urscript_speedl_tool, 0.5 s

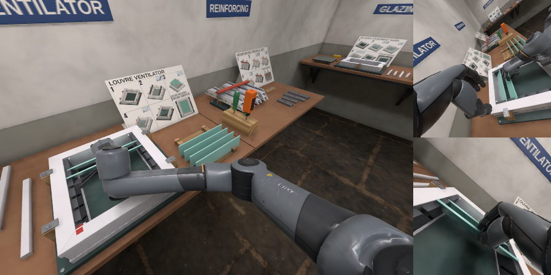R -368 430 393, -28 90 33, -61 -43 66, 0, tips 17 39 122, 24 56 124, 6 56 123, -14 43 57. L -543 202 284, 8 99 14, -52 16 -84, 42, tips 17 -17 123, 26 -76 124, 6 -76 125, -13 -40 67. Base. Camera 499, 0 63 77, 100 0 0

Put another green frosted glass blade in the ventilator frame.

speedl(in_tool([-0.002, 0.011, 0.030, 0.13, 0.00, -0.01]), a=5) # right
rq_move(255) # right
set_thumb([0.000, 0.000, 0.000]) # right
set_index([0.000, 0.000, 0.000]) # right
set_middle([0.000, 0.000, 0.000]) # right
set_ring([0.000, 0.000, 0.000]) # right
speedl(in_tool([0.000, 0.000, 0.000, 0.00, 0.00, 0.00]), a=5) # left
rq_move(142) # left
set_thumb([0.000, 0.000, 0.000]) # left
set_index([0.000, 0.000, 0.000]) # left
set_middle([0.000, 0.000, 0.000]) # left
set_ring([0.000, 0.000, 0.000]) # left
set_base([0.000, 0.000, 0.000])
